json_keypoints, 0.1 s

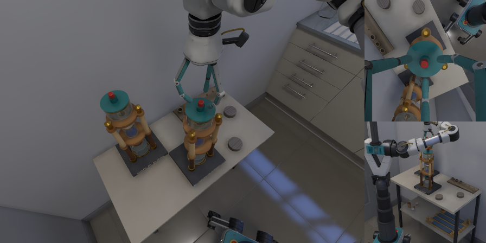R 415 -306 452, -2 -3 -100, -1 100 -3, 53, tips 0 -35 199, 28 16 200, -28 16 199. Base. Camera 314 19 835, 26 -50 -83, -91 -41 -4
{"arm": {"points": [416.9, -302.1, 572.1, 415.1, -342.2, 453.3, 414.6, -268.8, 451.2], "thumb": [0.0, -34.7, 199.3], "index": [28.3, 16.1, 199.7], "middle": [-27.8, 16.1, 199.5]}, "base": [0.0, 0.0, 0.000]}

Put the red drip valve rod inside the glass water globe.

{"arm": {"points": [383.0, -280.0, 594.8, 381.2, -336.2, 476.4, 380.4, -230.8, 473.4], "thumb": [0.0, -52.7, 199.3], "index": [44.3, 26.1, 199.7], "middle": [-44.8, 26.1, 199.5]}, "base": [0.1, -0.2, 0.000]}
